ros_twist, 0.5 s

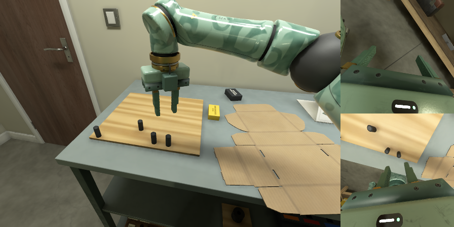R 578 -99 1003, 0 0 -100, 8 -100 0, 38. L -113 357 383, -86 -8 -51, -27 91 31, 110. Base. Head -14 34. Camera 222 -21 1239, 80 -20 -56, -25 -97 0

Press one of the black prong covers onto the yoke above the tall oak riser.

right_twist: {linear: {x: 0.002, y: -0.017, z: -0.077}, angular: {x: 0.00, y: 0.00, z: 0.01}}
right_gripper: {position: 0.028}
left_twist: {linear: {x: 0.000, y: 0.000, z: 0.000}, angular: {x: 0.00, y: 0.00, z: 0.00}}
left_gripper: {position: 0.110}
cmd_vel: {linear: {x: 0.000, y: 0.000}, angular: {z: 0.000}}
head: {pan: 0.00, tilt: 0.00}
